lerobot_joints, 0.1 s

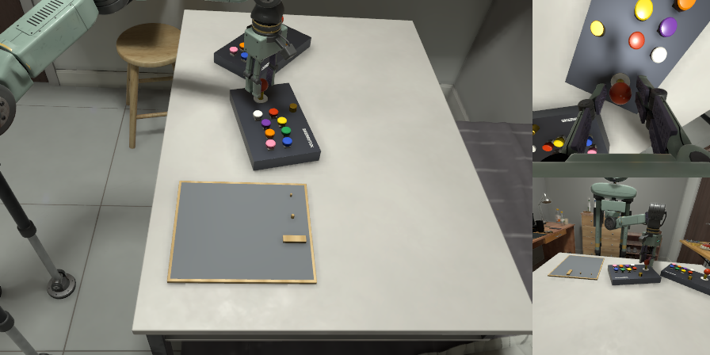R joints -57 104 86 77 77 97 32, 789 181 85, 0 0 -100, -80 -61 0, 44. Torso joints 574. Camera 649 -707 789, 13 64 -76, 99 -11 7
{"j1.pos": -57.2, "j2.pos": 103.8, "j3.pos": 86.1, "j4.pos": 76.5, "j5.pos": 77.3, "j6.pos": 97.1, "j7.pos": 32.1, "grip.pos": 37, "t1.pos": 573.9}

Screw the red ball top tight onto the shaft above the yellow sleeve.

{"j1.pos": -57.3, "j2.pos": 105.1, "j3.pos": 87.6, "j4.pos": 76.4, "j5.pos": 75.6, "j6.pos": 95.9, "j7.pos": 4.6, "grip.pos": 37, "t1.pos": 573.9}
